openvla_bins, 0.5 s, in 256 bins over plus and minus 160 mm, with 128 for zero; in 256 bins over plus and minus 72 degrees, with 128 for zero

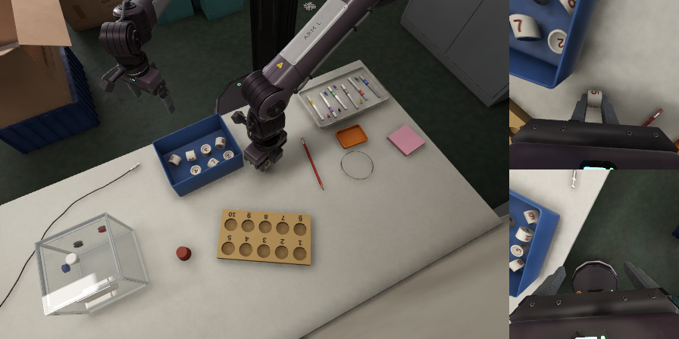R -286 -196 823, 3 43 90, -87 -43 23, 110. L 30 -17 811, 3 43 90, 70 -66 29, 24. Camera 745, -3 -43 -90

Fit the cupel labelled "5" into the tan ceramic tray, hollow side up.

128 128 128 128 128 128 255 128 128 128 128 128 127 135
